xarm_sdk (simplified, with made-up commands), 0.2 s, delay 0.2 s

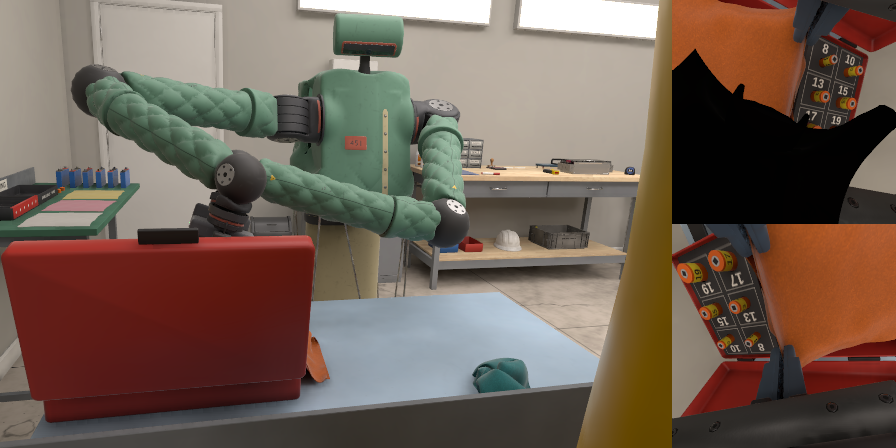R 760 -482 183, 5 -33 -94, 1 94 -33, 3. L 648 -480 183, 30 -32 -90, -1 -94 33, 3. Base. Camera 1623 -450 504, -95 23 -22, 22 97 4
right.set_servo_cartesian([759.5, -481.8, 182.6, -160.7, 3.0, -179.5])
right.set_gripper_position(20)
left.set_servo_cartesian([648.2, -480.1, 183.2, 159.9, -16.9, 5.4])
left.set_gripper_position(21)
base.move(0.0, 0.0, 0.0)

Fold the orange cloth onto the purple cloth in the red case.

right.set_servo_cartesian([758.4, -519.1, 182.7, -154.3, 3.2, -179.2])
right.set_gripper_position(5)
left.set_servo_cartesian([646.1, -517.7, 182.6, 153.1, -16.0, 7.4])
left.set_gripper_position(8)
